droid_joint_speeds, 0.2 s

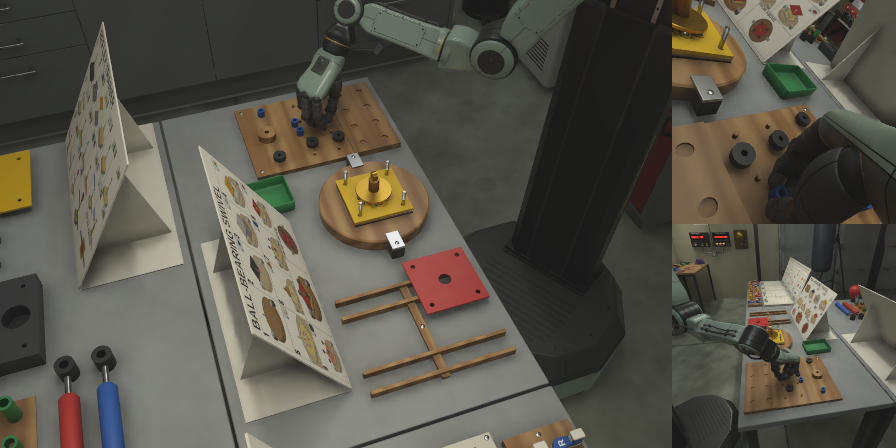R joints 73 23 75 35 -87 -71, 363 -494 20, 0 0 -100, 100 0 0, 9, tips 20 41 149, 31 68 150, 8 68 150, -14 48 79. Torso joints 710. Base. Camera 1275 382 1071, -49 -45 -75, -67 75 -2

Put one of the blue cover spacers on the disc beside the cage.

[0.00, 0.01, 0.11, 0.00, -0.09, 0.06, 1.00, 0.004, 0.009, -0.006, 0.000, 0.000, 0.000, 0.000, -0.009, -0.001, 0.000, 0.000, -0.005, 0.000, 0.000, 0.000, 0.00]
